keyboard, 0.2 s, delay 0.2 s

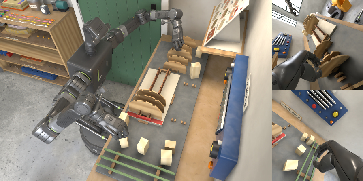R -136 830 464, 3 100 -1, 93 -3 -37, 16, tips 15 32 124, 24 62 125, 7 62 125, -10 40 66, -21 39 60. L 227 943 1162, 39 91 -15, 37 0 93, 16, tips 15 -32 124, 24 -62 125, 6 -63 125, -10 -40 66, -21 -39 60. Base. Camera 1071, -6 76 65, 100 8 0

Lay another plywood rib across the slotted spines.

R> x1 L> f1 x7 thumb 0 -3 0 index 0 2 0 middle 0 2 0 ring 0 0 -2 little 0 0 -1
